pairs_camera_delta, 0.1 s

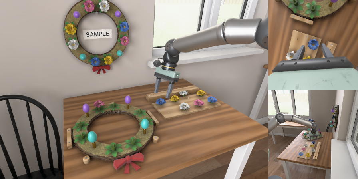R 137 18 810, -19 94 27, -69 -33 65, 60. Base. Camera 454, 0 -89 -45

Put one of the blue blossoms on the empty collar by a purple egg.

position x=-1 y=+17 z=+8 | base forward=+0 left=+0 turn_left=+0.0
